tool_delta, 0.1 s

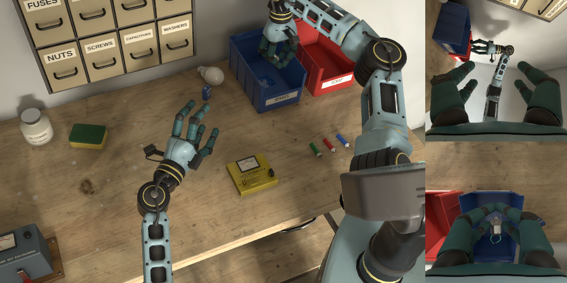R 187 882 977, 6 99 -10, -92 2 -38, 0, tips 19 -7 130, 19 6 131, -19 17 131, -19 -18 131. L -18 797 684, 45 -13 88, -25 -97 -1, 69, tips 19 43 131, 19 -43 131, -19 -43 131, -19 43 131. Camera 1060, 0 79 62, 100 -1 0

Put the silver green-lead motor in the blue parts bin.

R484487524505497502500t500501499i500497498m500496498r500504498 L500500500500500500501t500500499i500500500m500500500r500500500
